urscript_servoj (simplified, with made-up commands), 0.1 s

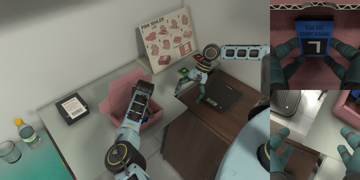R joints 21 94 -32 116 113 -66 -7, 387 -320 968, 5 44 -90, 91 35 22, 88, tips 19 -52 131, 19 52 131, -19 52 131, -19 -52 131. L joints 65 -12 -76 53 47 -82 -34, 529 -113 885, 24 -2 -97, 12 99 0, 49, tips 19 32 131, 19 -34 131, -19 -26 130, -19 25 130. Torso joints 730. Base. Camera 135 288 1639, 49 -49 -72, -72 -70 -1
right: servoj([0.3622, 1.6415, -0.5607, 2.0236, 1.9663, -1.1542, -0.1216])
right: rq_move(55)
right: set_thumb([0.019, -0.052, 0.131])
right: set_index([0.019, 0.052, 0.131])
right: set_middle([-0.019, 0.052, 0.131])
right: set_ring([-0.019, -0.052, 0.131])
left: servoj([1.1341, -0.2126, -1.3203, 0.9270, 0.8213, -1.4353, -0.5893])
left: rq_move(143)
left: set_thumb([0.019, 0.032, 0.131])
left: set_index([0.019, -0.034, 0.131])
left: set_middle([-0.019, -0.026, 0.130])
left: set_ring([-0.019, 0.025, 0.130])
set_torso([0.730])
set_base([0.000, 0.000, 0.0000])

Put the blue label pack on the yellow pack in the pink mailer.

right: servoj([0.3620, 1.6393, -0.5605, 2.0208, 1.9662, -1.1555, -0.1231])
right: rq_move(54)
right: set_thumb([0.019, -0.051, 0.131])
right: set_index([0.019, 0.052, 0.132])
right: set_middle([-0.019, 0.052, 0.132])
left: servoj([1.1308, -0.2127, -1.3217, 0.9234, 0.8203, -1.4296, -0.5912])
left: rq_move(176)
left: set_thumb([0.019, 0.022, 0.129])
left: set_index([0.019, -0.018, 0.128])
left: set_middle([-0.019, -0.023, 0.129])
left: set_ring([-0.019, 0.018, 0.128])
set_base([0.000, 0.000, -0.0005])
